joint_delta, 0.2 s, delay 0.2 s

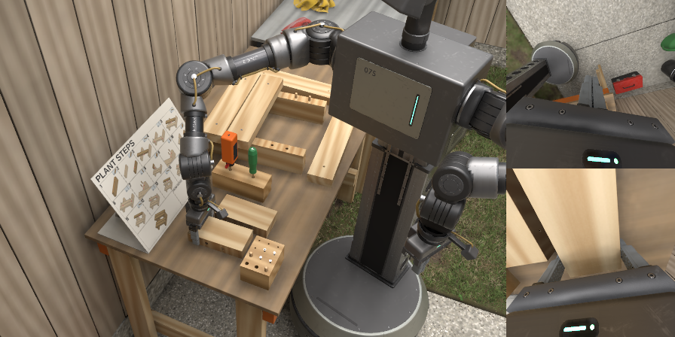R joints 83 36 -127 85 -49 -3 -149, 512 -348 24, 0 -1 -100, 95 31 0, 89. L joints 121 43 -118 128 -71 13 68, 429 287 316, 1 -2 -100, 97 -24 1, 0. Torso joints 800. Base. Camera 1225 467 1338, -54 -46 -70, -65 76 0

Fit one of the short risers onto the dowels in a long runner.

R595534558607412548638484 L491479557428578538321559 B500500500
